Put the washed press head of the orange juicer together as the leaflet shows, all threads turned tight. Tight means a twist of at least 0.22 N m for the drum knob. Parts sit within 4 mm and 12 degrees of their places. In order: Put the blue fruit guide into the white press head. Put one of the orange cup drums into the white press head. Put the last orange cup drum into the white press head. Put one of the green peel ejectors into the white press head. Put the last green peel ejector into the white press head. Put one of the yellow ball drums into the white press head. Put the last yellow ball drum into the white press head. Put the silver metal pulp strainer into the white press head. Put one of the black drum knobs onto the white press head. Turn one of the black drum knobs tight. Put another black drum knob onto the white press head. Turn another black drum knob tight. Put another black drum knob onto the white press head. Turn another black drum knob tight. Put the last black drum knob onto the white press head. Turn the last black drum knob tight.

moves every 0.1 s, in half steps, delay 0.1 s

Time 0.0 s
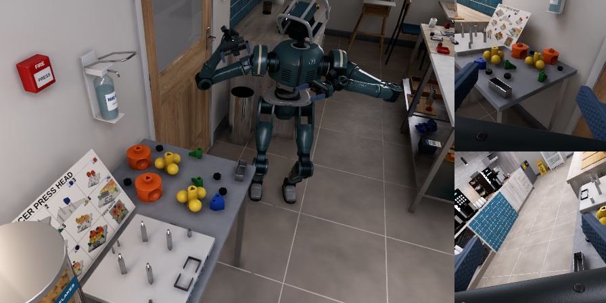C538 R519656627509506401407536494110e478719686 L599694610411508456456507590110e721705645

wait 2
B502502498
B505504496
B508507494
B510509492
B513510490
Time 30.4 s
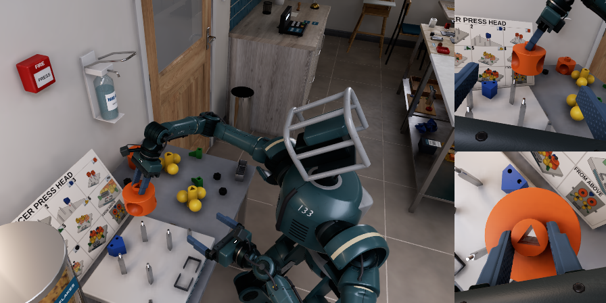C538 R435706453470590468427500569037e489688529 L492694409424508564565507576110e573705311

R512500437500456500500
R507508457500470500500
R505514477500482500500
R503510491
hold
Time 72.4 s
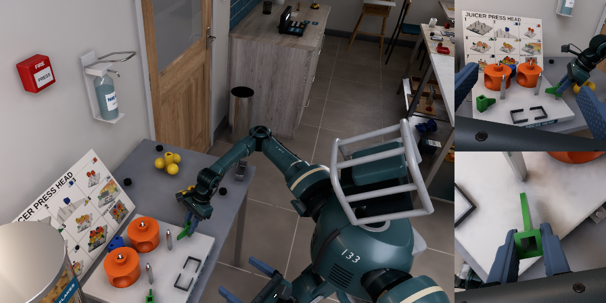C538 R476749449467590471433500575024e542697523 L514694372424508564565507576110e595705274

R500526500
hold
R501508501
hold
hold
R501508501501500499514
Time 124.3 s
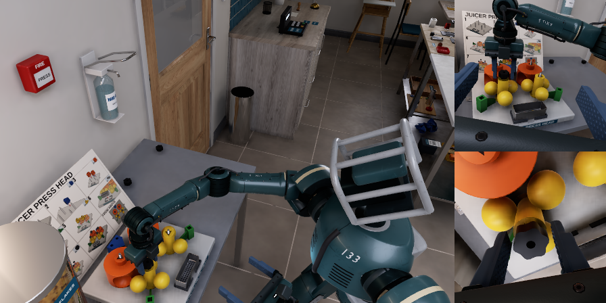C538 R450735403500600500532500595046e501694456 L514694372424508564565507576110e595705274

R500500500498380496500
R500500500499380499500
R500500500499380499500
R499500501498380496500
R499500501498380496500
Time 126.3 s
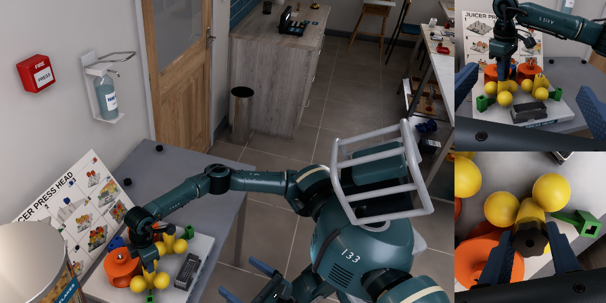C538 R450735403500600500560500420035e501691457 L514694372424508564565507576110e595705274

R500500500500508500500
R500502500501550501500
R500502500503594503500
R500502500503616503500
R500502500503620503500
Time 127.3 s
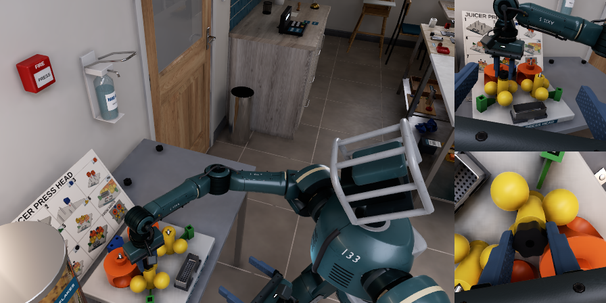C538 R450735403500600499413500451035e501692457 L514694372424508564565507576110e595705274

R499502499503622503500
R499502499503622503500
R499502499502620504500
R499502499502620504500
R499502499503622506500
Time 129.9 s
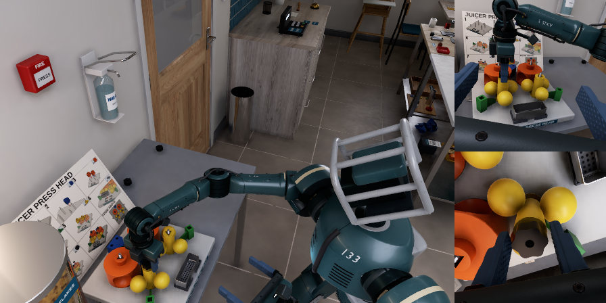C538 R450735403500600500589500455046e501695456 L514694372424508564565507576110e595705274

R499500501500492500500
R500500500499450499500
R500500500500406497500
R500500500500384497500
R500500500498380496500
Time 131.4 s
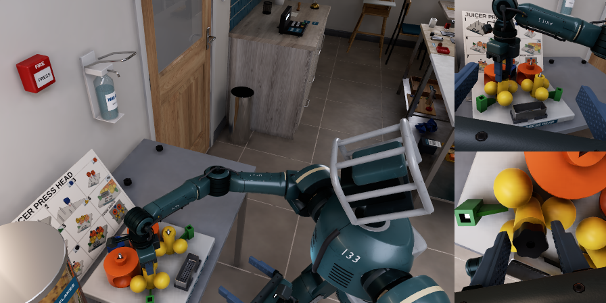C538 R450735403500600500438500579046e501693457 L514694372424508564565507576110e595705274

R500500500500380497500
R500500500500380497500
R500500500498380496500
R500498500498380496500
R500498500498378496500
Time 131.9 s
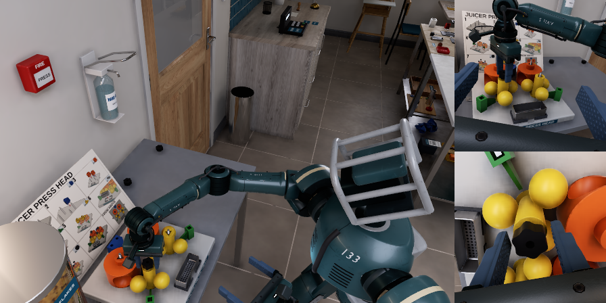C538 R450735403500600500402500479046e501692457 L514694372424508564565507576110e595705274

R499500499497378497500
R499500499497380497500
R500500500500380497500
R500500500500380497500
R500500500500380497500
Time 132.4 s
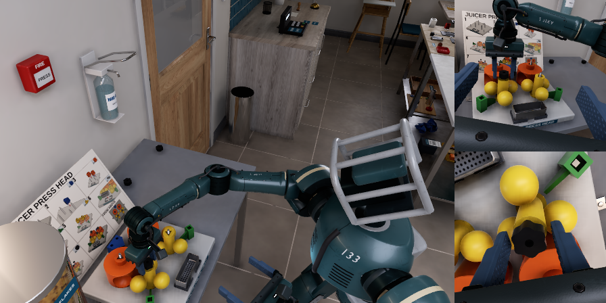C538 R450735403500600500477500403046e501692457 L514694372424508564565507576110e595705274

R501500501498380496500
R501500501498388496460
R500500500499430499460
R500500500500474500460
R500500500500496500464
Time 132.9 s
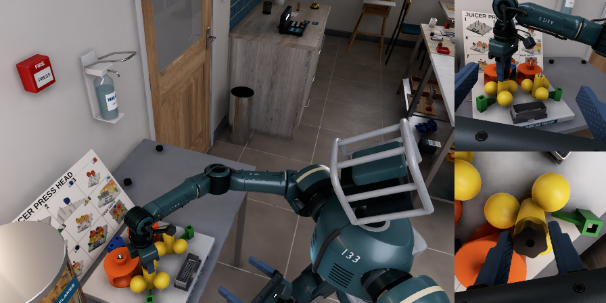C538 R450735403500600500559500419036e501691457 L514694372424508564565507576110e595705274

R500500500500508500500
R500500500501550501500
R500500500501594501500
R500500500503616503500
R500500500504622504500
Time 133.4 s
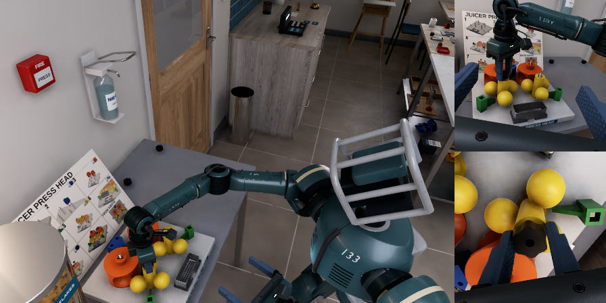C538 R450735403501600499517499402035e501692457 L514694372424508564565507576110e595705274

R500500500504620504500
R500500500504622504500
R500500500503620503500
R500500500503620503500
R500500500503622503500
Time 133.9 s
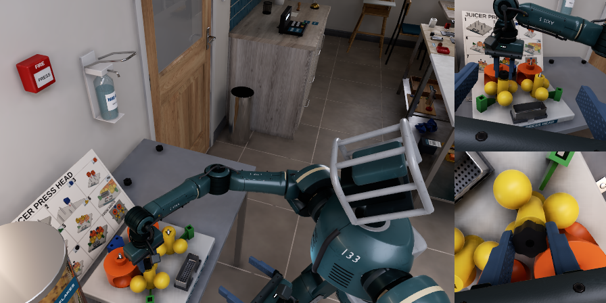C538 R450735403500600499419500441035e501692457 L514694372424508564565507576110e595705274

R500500500503622503500
R499500499502622504500
R499500499502620504500
R499500499502620504500
R499500499503622506500
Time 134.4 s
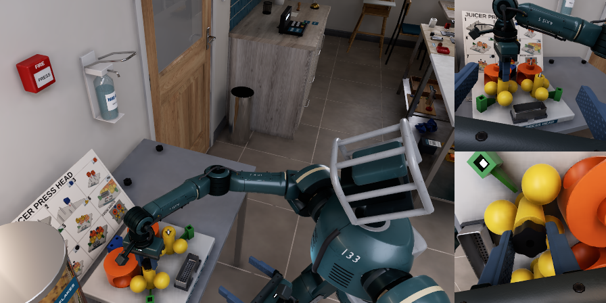C538 R450735403501600499412501547035e501693457 L514694372424508564565507576110e595705274

R499500499503622506500
R499502499503622506500
R497502500504620504500
R497502500504620504500
R497500500504622504500
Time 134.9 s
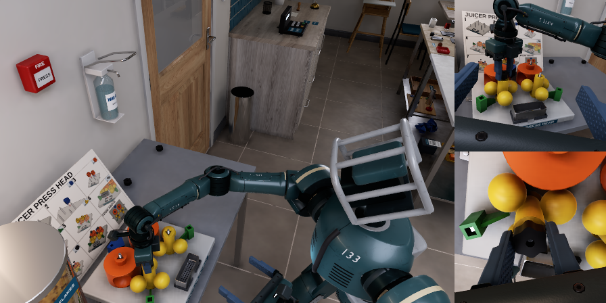C538 R450735403501600499504501600035e501694457 L514694372424508564565507576110e595705274

R499500501504620504500
R499500501506620503500
R499500501504620501500
R500500500503622503500
R500502500503622503500
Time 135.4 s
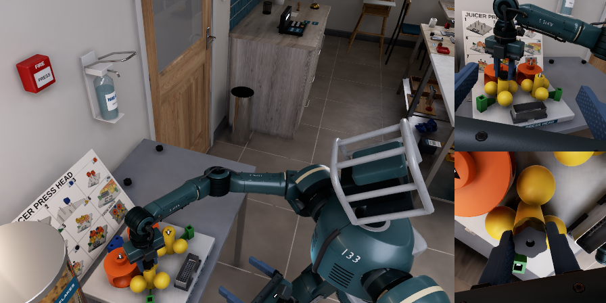C538 R450735403500600499591500541035e501694457 L514694372424508564565507576110e595705274

R500502500503622503500
R500502500502614504500
R500500500502572504500
R500500500501528501500
hold
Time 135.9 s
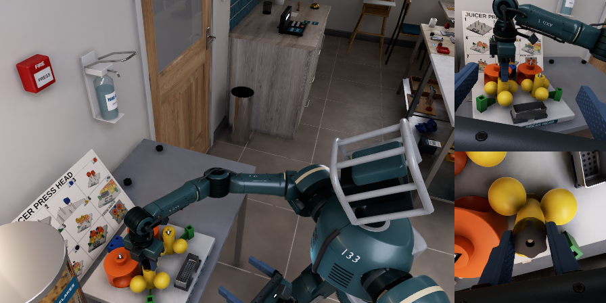C538 R450735403500600500590499456035e501695456 L514694372424508564565507576110e595705274

hold
R500500500501500501511
hold
hold
hold
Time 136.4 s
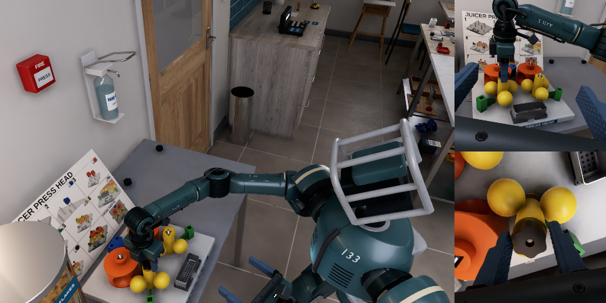C538 R450735403500600500589500455046e501695456 L514694372424508564565507576110e595705274

R499500501500492500500
R500500500499456499500
R500500500499416499500
R500500500500398497500
R500500500500394497500
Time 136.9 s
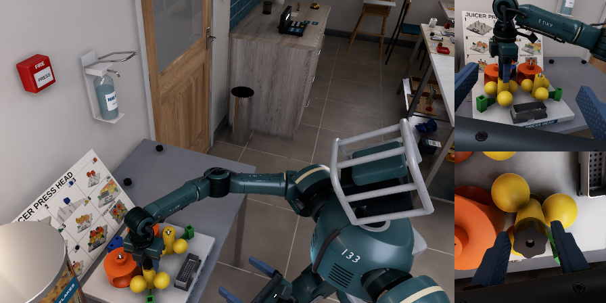C538 R450735403500600500600500495046e501694457 L514694372424508564565507576110e595705274

R500498500500394497500
R499498501497394497500
R500500500497394497500
R500500500500394497500
R500500500500392497500
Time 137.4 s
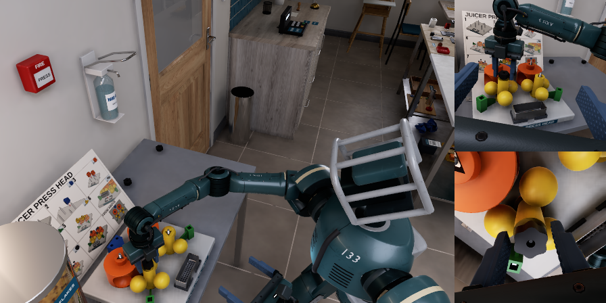C538 R450735403500600500560500580046e501694457 L514694372424508564565507576110e595705274

R500500500500394497500
R500500500497394497500
R500498500497394497500
R500500500500394497500
R500500500500400497460
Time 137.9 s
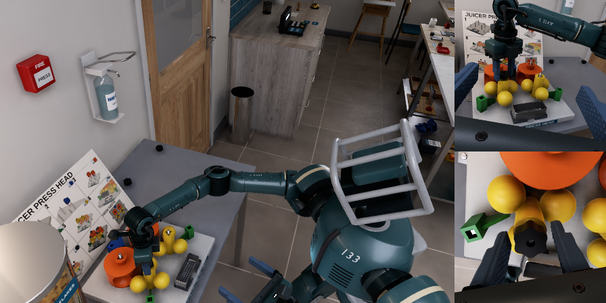C538 R450735403500600500467500594046e501693457 L514694372424508564565507576110e595705274

R500500500499436499460
R500500500500478500460
R500500500500496500465
R500500500500508500500
R500500500501546501500
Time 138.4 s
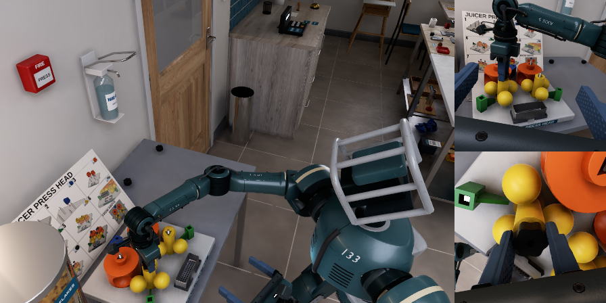C538 R450735403500600500434500575034e501693457 L514694372424508564565507576110e595705274

R500500500500588503500
R500500500502606504500
R500500500503610503500
R500500500504612504500
R500500500504612504500
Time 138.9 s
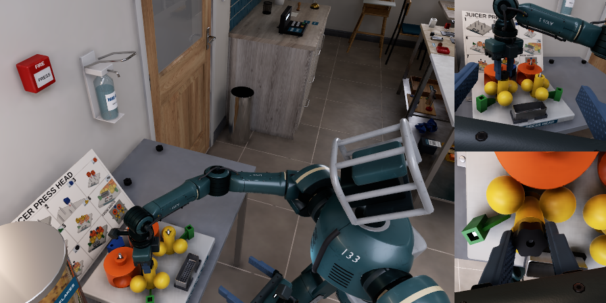C538 R450735403501600499511501599034e501693457 L514694372424508564565507576110e595705274

R500500500504612504500
R500500500504610504500
R500500500504612501500
R500500500503608503500
R500500500501570501500
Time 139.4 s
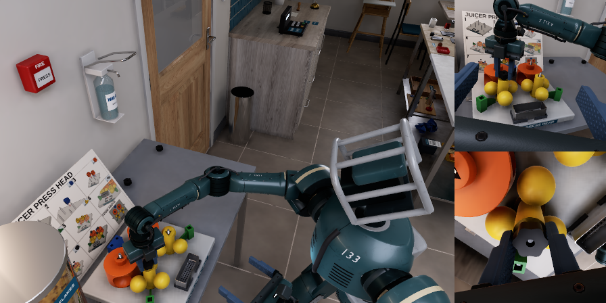C538 R450735403500600499590500544036e501694457 L514694372424508564565507576110e595705274

R500500500501528499500
hold
hold
R500500500503550500500
R500500500501590501500
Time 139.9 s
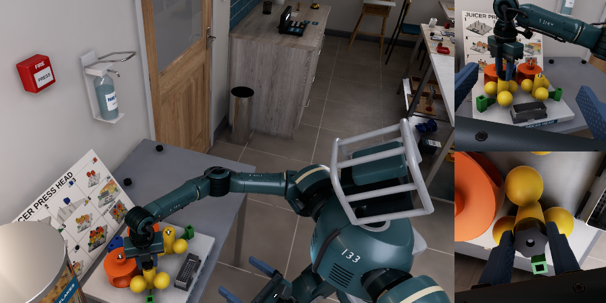C538 R450735403500600499598500520035e501694457 L514694372424508564565507576110e595705274

R500500500501570501500
hold
hold
R500500500500504500500
hold
hold
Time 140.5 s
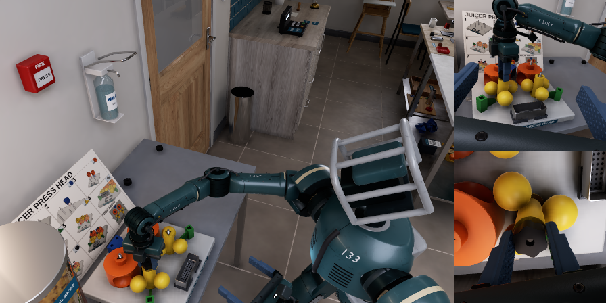C538 R450735403500600500598500481035e501694457 L514694372424508564565507576110e595705274

R500500500500502500515
hold
hold
hold
R500498500
R500478500
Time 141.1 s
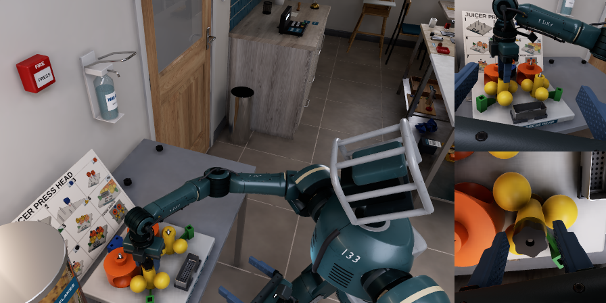C538 R450735403500600500598500480050e501694457 L514694372424508564565507576110e595705274

R500458500
R502452507500496500500
R506462517500490500500
R516472542499474499500
R525484567500456497500
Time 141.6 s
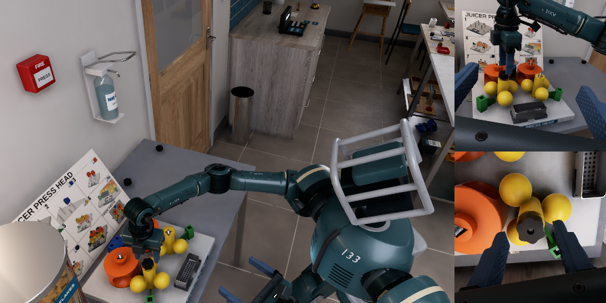C538 R451725405499600500599501486050e501690461 L514694372424508564565507576110e595705274

R531492587500444497500e516490597
R536500594500438497503e526490607
R537502598499436499500
R536506596500436497500
R536508596500436497500
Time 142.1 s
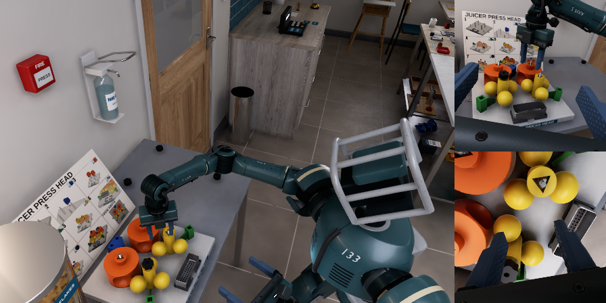C538 R460724429499600500592501539053e508690487 L514694372424508564565507576110e596705274

R537510595498436496500
R537510595498438496500
R537510595500436497500
R537512595500436497500
R536512596499436499503
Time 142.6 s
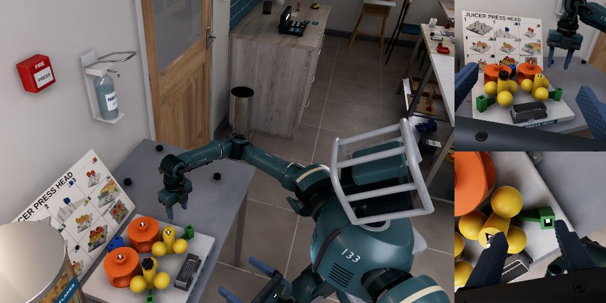C538 R470727455500600500554500584053e523693508 L514694372424508564565507576110e596705274

R536512596499436499500
R537514595500436497500
R537516595500436497500
R539516596499436499500
R539516596499436499500
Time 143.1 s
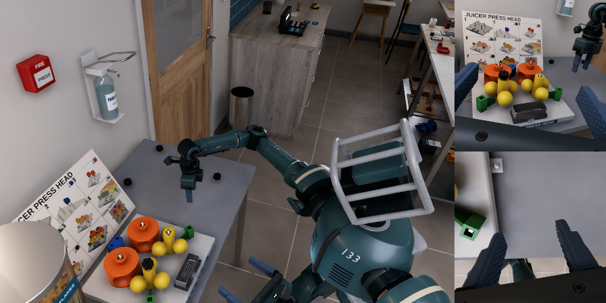C538 R479731481500600500499500600056e543693523 L514694372424508564565507576110e596705274

R537518595500436497500
R536520596500436497500
R536520596499436499503
R539522596497436497500e564500519
R537524595499436499500e558504514
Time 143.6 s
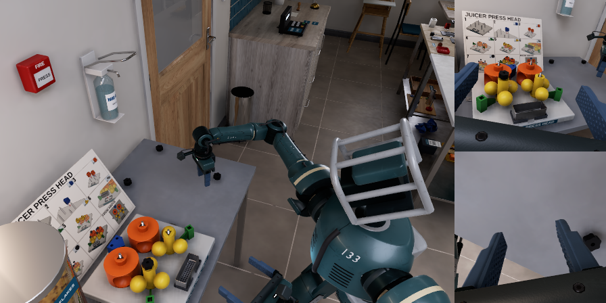C538 R489737507500600500443500582059e562692530 L514694372424508564565507576110e596705274

R537526595499436499500e556504511
R538526594499436499500
R534530587499442499500
R529532574499450499500
R519530550500464500500
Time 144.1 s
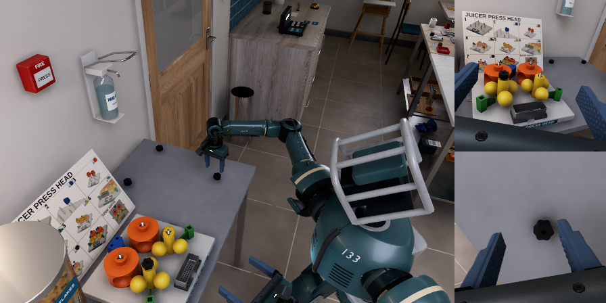C538 R498744531500600499408500540059e574692532 L514694372424508564565507576110e596705274

R511524529500478500500
R505514513
hold
hold
hold
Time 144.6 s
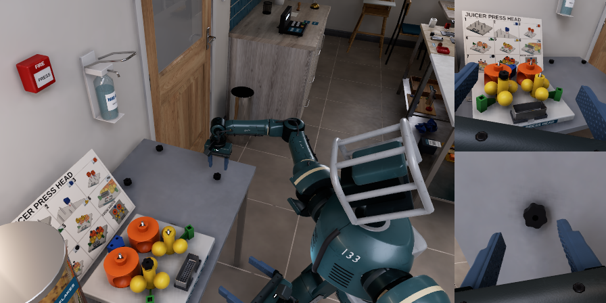C538 R500749537500600499404500527059e575692532 L514694372424508564565507576110e595705274

R497518503
R495538506500498500500
R495550506
R496552504501498501500
R497548503
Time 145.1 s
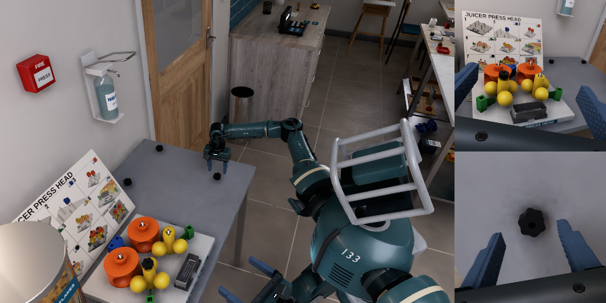C538 R499758538500600500403500526059e573692532 L514694372424508564565507576110e595705274

R500542503e492506500
R501534501e494508500
R500526500500500500500e494506500
R500514500
hold
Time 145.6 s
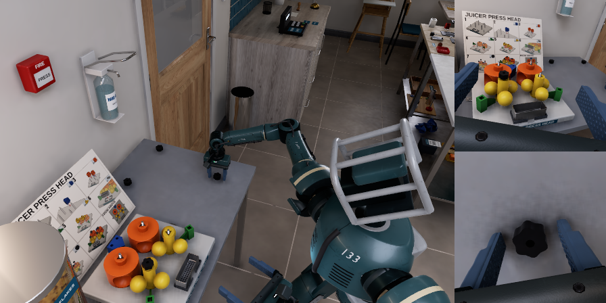C538 R499767539500600500403500526059e572693532 L514694372424508564565507576110e595705274

hold
R500498500500500500460
R500500500500500500460
R500500500500500500460
R500500500500500500460
R500500500500500500460
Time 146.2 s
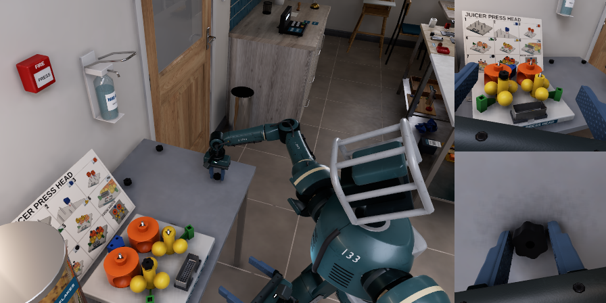C538 R499767539500600500403500526036e572693532 L514694372424508564565507576110e595705274

hold
R500496500
R499478499
R499454499
R500436500
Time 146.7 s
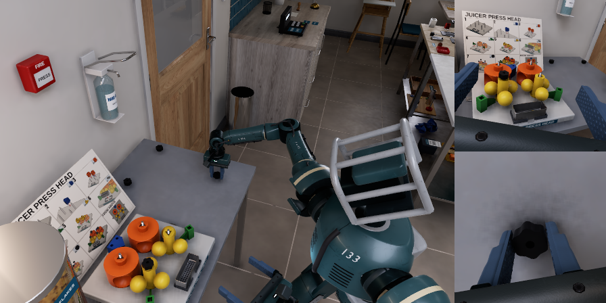C538 R499762538500600500403500526035e573693532 L514694372424508564565507576110e595705274

R500430500
R499444499
R499464499
R500482500
hold
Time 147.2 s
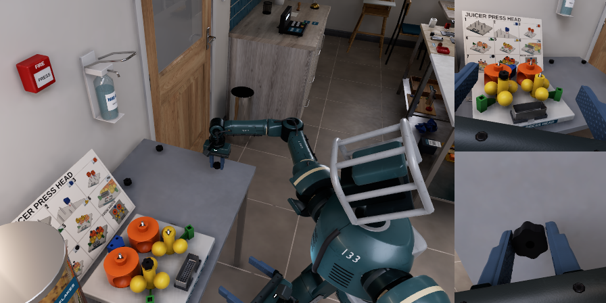C538 R499749538500600500403500526035e574692532 L514694372424508564565507576110e595705274

hold
hold
R484488488500492500500e487506499
R468474473500484500500e472510498
R450466454499474499500
R439464440499464499500
